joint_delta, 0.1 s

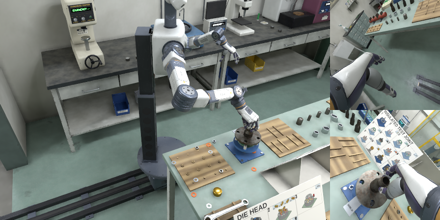R joints 54 83 -73 119 34 -68 88, 484 -445 972, 7 -3 -100, 80 -60 7, 24, tips 16 26 124, 21 67 126, 6 63 124, -10 43 56, -22 41 51. L joints 19 44 -14 129 42 -89 23, 476 245 1016, 0 0 -100, -97 26 0, 96, tips 15 12 123, 21 -106 124, 4 -106 125, -13 -107 122, -28 -104 102. Torso joints 774. Base. Camera 73 -1501 1906, -3 79 -61, 100 4 -1

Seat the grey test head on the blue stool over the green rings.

R489488492485492509505485t506543479i499475490m499483491r500500500l501499501 L508496494495499497500500 T499 B500500500
